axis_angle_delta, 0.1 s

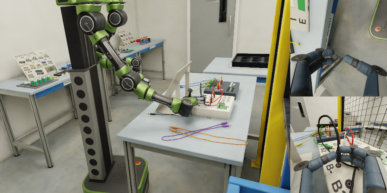R 671 -53 951, 65 75 -6, 76 -65 9, 5, tips 0 -12 127, 12 10 130, -12 10 130. L 257 219 901, 54 0 -84, -84 0 -54, 20, tips 0 19 130, 12 -18 131, -12 -18 131. Base. Camera 629 -1438 1505, -21 91 -36, 98 20 -7

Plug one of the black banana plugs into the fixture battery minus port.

right position: 0.0 0.0 -0.6; rotation: -0.70 0.57 -0.43 0.1; gripper: 0.0; thumb: 0.0 0.5 -0.2; index: 0.0 -0.6 -0.3; middle: 0.0 -0.6 -0.3
left position: 0.0 0.0 0.0; rotation: -0.56 -0.83 0.04 0.1; gripper: 2.0; thumb: 0.0 0.1 0.0; index: 0.0 0.0 0.0; middle: 0.0 0.0 0.0
base: 0.0 0.0 0.0
